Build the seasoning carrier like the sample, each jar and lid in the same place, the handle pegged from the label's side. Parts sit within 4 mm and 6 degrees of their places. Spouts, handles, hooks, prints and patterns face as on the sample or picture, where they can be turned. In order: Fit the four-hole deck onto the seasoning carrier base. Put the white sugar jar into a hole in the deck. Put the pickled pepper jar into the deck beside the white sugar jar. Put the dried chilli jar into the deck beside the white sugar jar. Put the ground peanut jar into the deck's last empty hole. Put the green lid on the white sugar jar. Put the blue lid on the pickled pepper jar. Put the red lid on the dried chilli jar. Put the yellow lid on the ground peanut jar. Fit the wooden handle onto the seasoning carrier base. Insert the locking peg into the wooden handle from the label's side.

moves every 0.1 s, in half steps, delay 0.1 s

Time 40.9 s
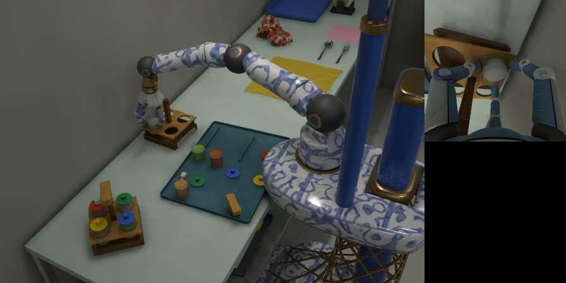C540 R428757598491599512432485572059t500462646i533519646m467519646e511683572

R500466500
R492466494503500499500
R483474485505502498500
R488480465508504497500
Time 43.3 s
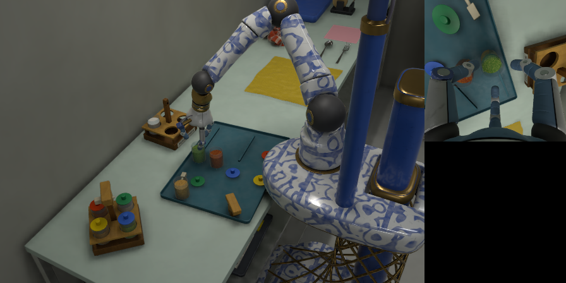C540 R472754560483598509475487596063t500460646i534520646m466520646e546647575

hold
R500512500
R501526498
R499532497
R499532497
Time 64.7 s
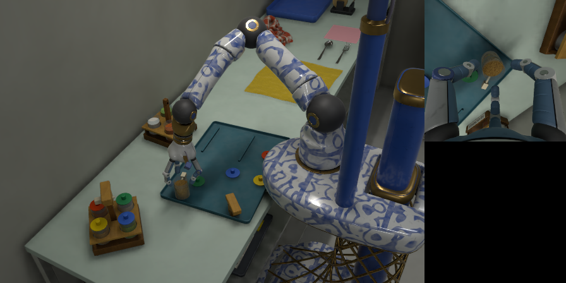C540 R459759515484598490404487526063t500460647i535520647m466520647e521661571

R500522500
R502512501
hold
hold
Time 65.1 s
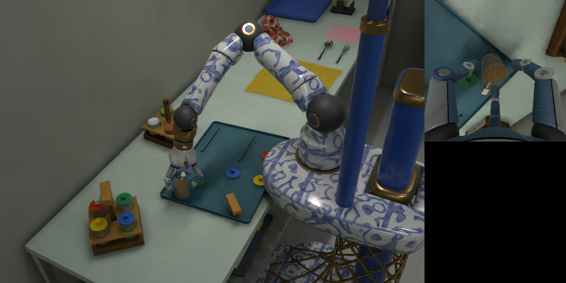C540 R459764515484598490404487526063t500460647i535520647m466520647e520663571

hold
Rt500506500i495497500m505497500
Rt500511500i490495500m510495500
Rt500504499i495497499m505497499
Rt500512497i485491495m515491495
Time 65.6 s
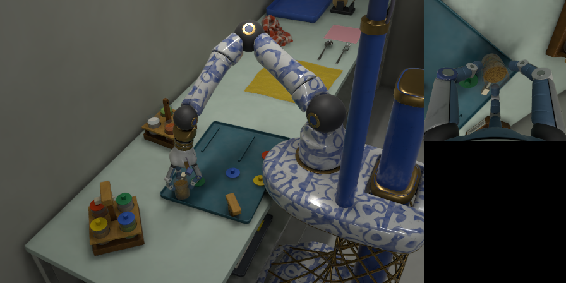C540 R459763515484598490404487526048t500468647i528516646m472516647e520663571

Rt500504500i500500501m501500500
Rt500509498i490494497m511494497
Rt500518493i478487490m522487490
Rt500522490i470483484m529483484
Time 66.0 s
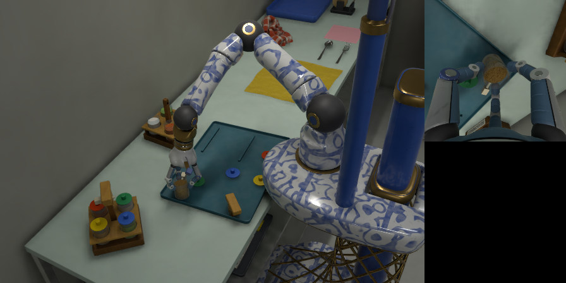C540 R459763515484598490404487526044t500470646i527515646m474515646e520663571

Rt500520491i473485486m526485486
Rt500518492i476487488m524486488
Rt500517493i477487489m523487489
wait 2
R500486500
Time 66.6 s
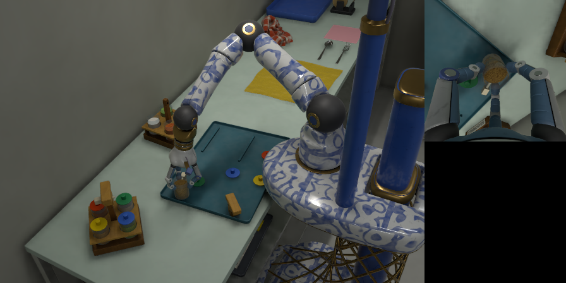C540 R459764515484598490404487526043t500471646i526515646m474515646e520663571

R500474500
R500472509
R502474523
R503474548
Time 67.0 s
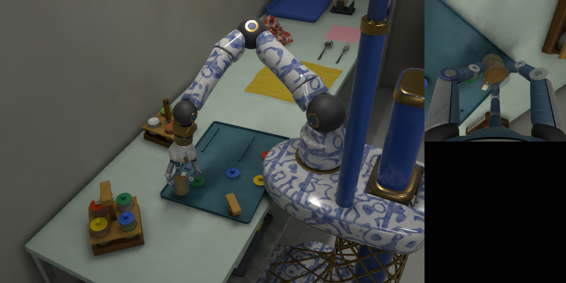C540 R459758518484598490404487526043t500471646i526515646m474515646e523660572

R506476570
R506476588
R505478600501502498500
R503478604
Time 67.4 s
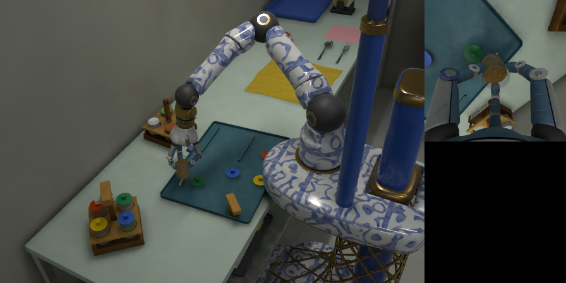C540 R460753536484598490405487527043t500471646i526515646m474515646e535659580

R503480604
R502482606503502499500i476488489
R502482606
R502482606e533518523
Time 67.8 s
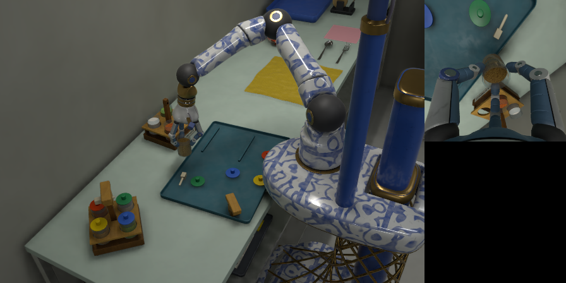C540 R461748560484598491405487527043t500471646i526515646m474515646e545661586

R502484606501502498500e525522521
R499486606e516520517
R497486603503502499500e509520513
R497488603
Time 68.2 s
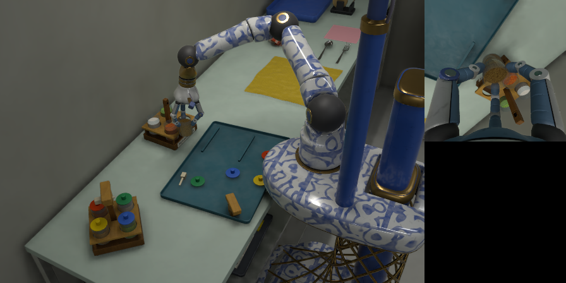C540 R461745583485598491405488528043t500471646i526515646m474515646e549667590

R494490599503502499500
R490492589
R486498569
R484504541
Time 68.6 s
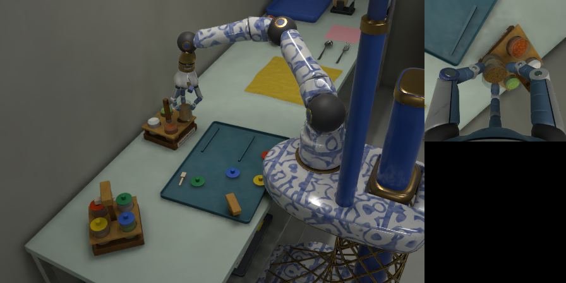C540 R460744602486599492405489529043t500471646i526515646m474515646e547672591

R480508517
R486510502
R495512497m524488489
R499508497
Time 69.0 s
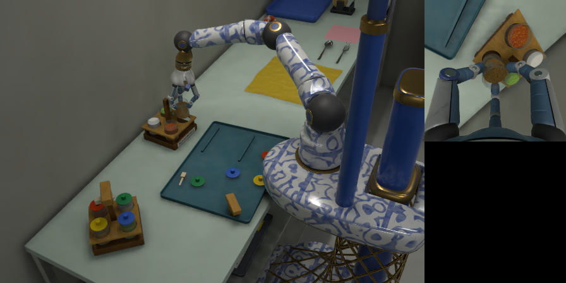C540 R457746605486599492405488529043t500471646i526515646m474515646e544674591

R501504498
hold
R500500500
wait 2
R500508500
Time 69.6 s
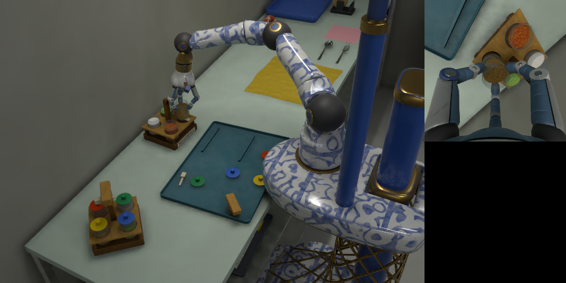C540 R457746604485599493405488529043t500471646i526515646m474515646e544674591

R501518498
R499522497
R500522500
R500526500
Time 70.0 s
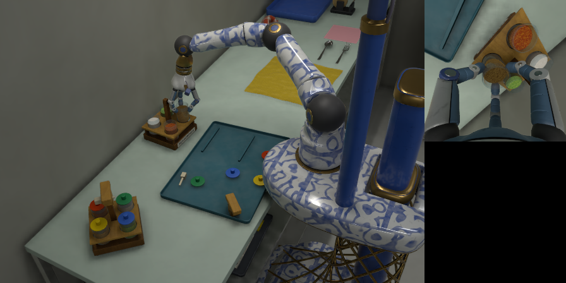C540 R457750604486599492405488529043t500471646i526515646m474515646e544676592

R500530500
R500528500
R500520500e496502498
R500510500e495492496
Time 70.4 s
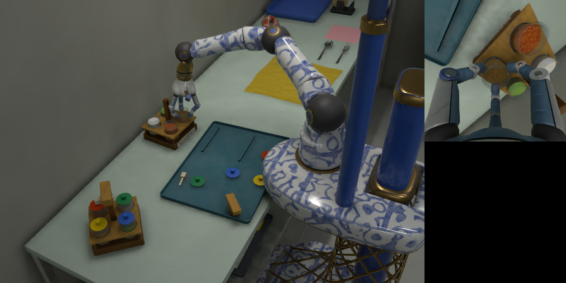C540 R457757604486599492405488529043t500471646i526515646m474515646e543679592

R502504501e497490496
hold
R500500500
hold
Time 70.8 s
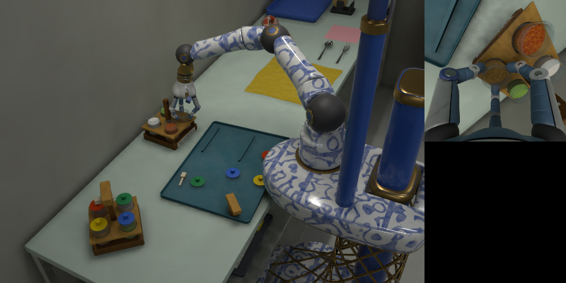C540 R457758604485599493405488529043t500471646i526515646m474515646e543677592

hold
Rt500508497i487494495m513494495
Rt500499500i499500500m501500500
Ri501500500m499500500
Rt500499500i501501500m499501500
Rt500499500i501501500m499501500
Rt500498500i502501500m498501500
Rt500494500i504502500m495503500
Rm496502500
hold
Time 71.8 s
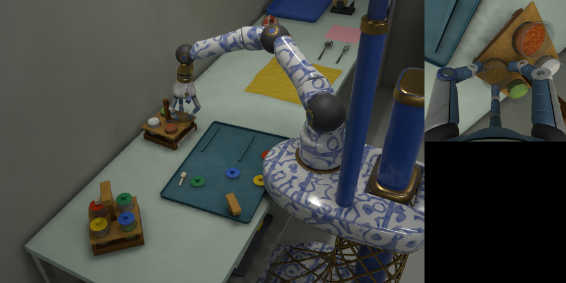C540 R457758604485599493405488529055t500465646i531518646m469518646e543677592

hold
Rm499500500
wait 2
R500482500
R500466500
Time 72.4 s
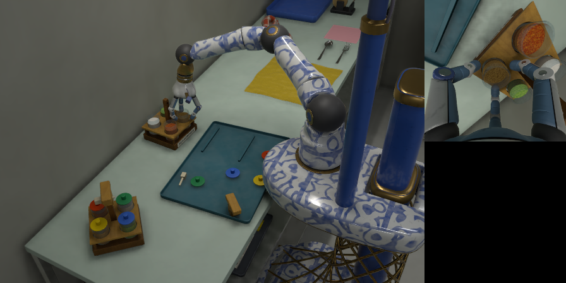C540 R457756604485599492405488529059t500463646i532519646m467519646e543677591

R503464499
R503470495
R505480476502500501500
R511488454
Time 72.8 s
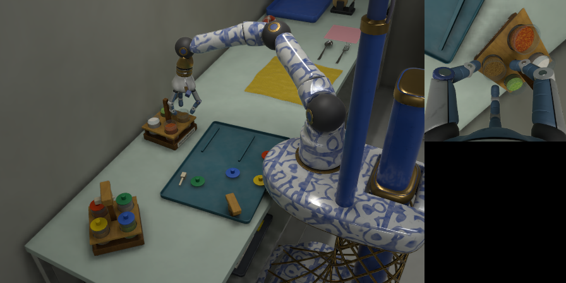C540 R457750602485599493405488529059t500463646i532519646m467519646e544672591

R519496429502502501500
R519502411504502502500
R520506399504502500500
R522510395504502500500
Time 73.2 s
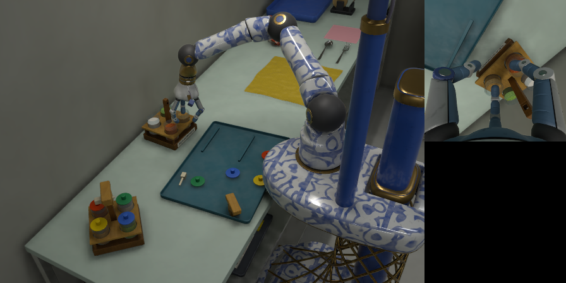C540 R461750587484599496406486530059t500463646i532519646m467519646e548666589

R522514395504502502500
R520516394504504502500
R520516394503504499500
R520518394503502499500
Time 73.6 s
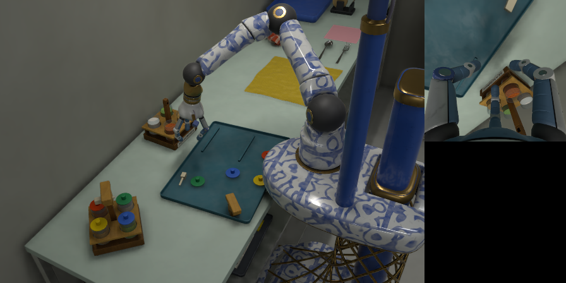C540 R465753563483599501407484532059t500463646i532519646m467519646e546656583

R520520394504502500500
R520522396504502500500
R519524407503502499500
R516524421503502499500
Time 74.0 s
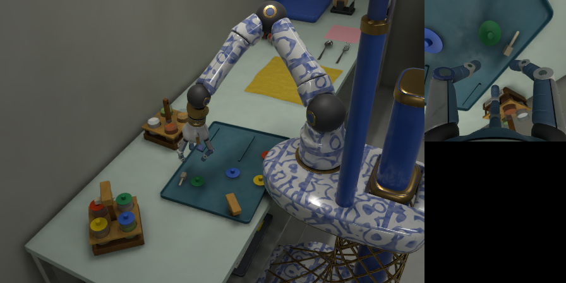C540 R469758540483598505407483533059t500463646i532519646m467519646e537650574

R510522443
R507522463
R503520484
R501516498
